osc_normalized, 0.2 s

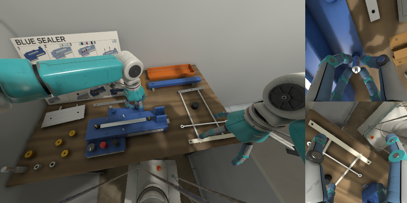R 243 -233 121, 0 -1 -100, 0 100 -1, 126, tips 0 -73 123, 72 0 123, 0 72 123, -72 0 123. L 418 76 46, 0 1 -100, 83 56 1, 21, tips 0 17 123, 17 0 123, 0 -18 123, -17 0 122. Base. Head 0 55. Camera 148 0 453, 57 0 -82, 0 -100 0

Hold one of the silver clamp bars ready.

[0.014, -0.009, 0.000, 0.000, 0.000, 0.000, -1.00, 0.000, 0.000, 0.000, 0.000, 0.000, 0.000, 0.000, 0.000, 0.000, 0.000, 0.000, 0.000, -0.002, 0.000, 0.018, 0.000, 0.000, 0.000, 0.65, 0.000, 0.000, 0.000, 0.000, 0.000, 0.000, 0.000, 0.000, 0.000, -0.002, 0.000, 0.006, 0.000, 0.000, 0.000, 0.000, 0.000]
